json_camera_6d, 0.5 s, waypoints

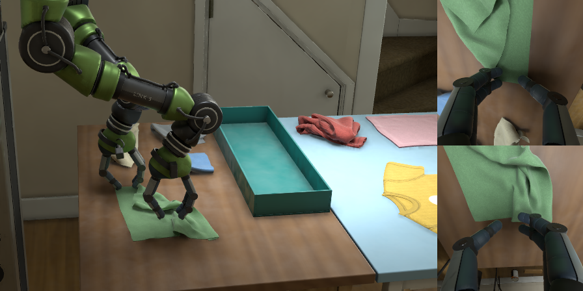R -105 144 1502, -1 92 40, 97 -9 23, 27, tips 0 -22 146, 12 21 147, -12 21 147. L -230 92 1710, 15 90 42, -98 18 -6, 25, tips 0 22 145, 12 -21 147, -12 -21 147. Base. Camera 788, 4 -92 -39
{"right": {"position": [-0.105, 0.144, 1.502], "rotation": [-0.249, -0.387, 0.888, 0.969, -0.086, 0.234], "gripper": 0.027, "thumb": [0.000, -0.022, 0.146], "index": [0.012, 0.021, 0.147], "middle": [-0.012, 0.021, 0.147]}, "left": {"position": [-0.230, 0.092, 1.710], "rotation": [0.128, 0.401, -0.907, -0.981, 0.185, -0.056], "gripper": 0.025, "thumb": [0.000, 0.022, 0.145], "index": [0.012, -0.021, 0.147], "middle": [-0.012, -0.021, 0.147]}, "base": [0.000, 0.000, 0.000]}

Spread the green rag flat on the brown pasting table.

{"right": {"position": [-0.164, 0.167, 1.502], "rotation": [-0.295, -0.386, 0.874, 0.955, -0.093, 0.281], "gripper": 0.027, "thumb": [0.000, -0.022, 0.146], "index": [0.012, 0.021, 0.147], "middle": [-0.012, 0.022, 0.147]}, "left": {"position": [-0.230, 0.096, 1.710], "rotation": [0.101, 0.398, -0.912, -0.994, 0.079, -0.075], "gripper": 0.028, "thumb": [0.000, 0.025, 0.146], "index": [0.012, -0.021, 0.147], "middle": [-0.012, -0.021, 0.147]}, "base": [0.000, 0.000, 0.000]}
